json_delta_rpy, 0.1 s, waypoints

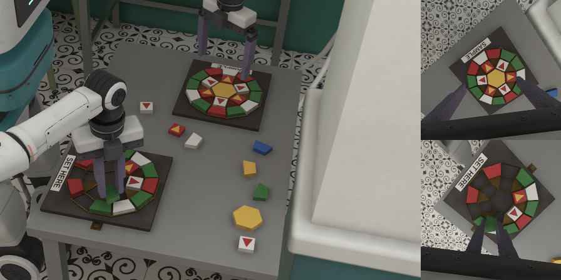R 369 -245 909, 1 0 -100, 83 56 1, 26. L 529 201 949, 0 0 -100, 87 -50 0, 128. Base. Camera 655 -1116 1896, -8 73 -68, 98 18 8

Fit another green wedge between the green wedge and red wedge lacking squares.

{"right": {"position": {"x": -38.6, "y": -6.0, "z": -5.0}, "rotation": {"roll": 0.1, "pitch": 0.5, "yaw": 18.5}, "grip": 0.13}, "left": {"position": {"x": 0.0, "y": 0.1, "z": -0.4}, "rotation": {"roll": -0.2, "pitch": 0.0, "yaw": -0.2}}}
